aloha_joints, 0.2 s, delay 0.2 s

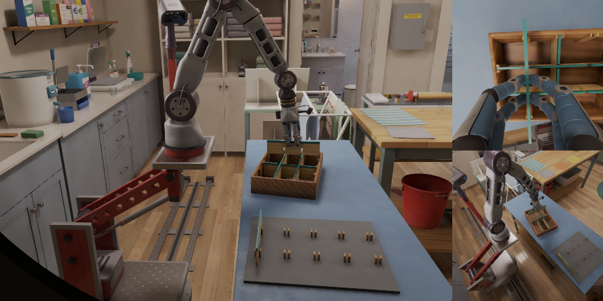R joints -2 18 131 -6 22 111, 685 5 126, 15 -3 -99, -24 -97 0, 0, tips 18 -8 146, 18 8 147, -18 9 146, -18 -7 146. Torso joints 470. Base. Camera 537 -1489 620, -8 94 -33, 100 7 -2
[-0.035, 0.323, 2.292, -0.106, 0.380, 1.941, 0.00, 0.018, -0.008, 0.146, 0.018, 0.008, 0.147, -0.018, 0.009, 0.146, -0.018, -0.007, 0.146, 0.470, 0.000, 0.000, 0.000]

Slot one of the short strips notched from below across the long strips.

[-0.031, 0.333, 2.303, -0.100, 0.347, 1.937, 0.00, 0.018, 0.006, 0.139, 0.018, -0.013, 0.137, -0.018, -0.009, 0.137, -0.018, 0.011, 0.137, 0.470, 0.000, 0.000, 0.000]
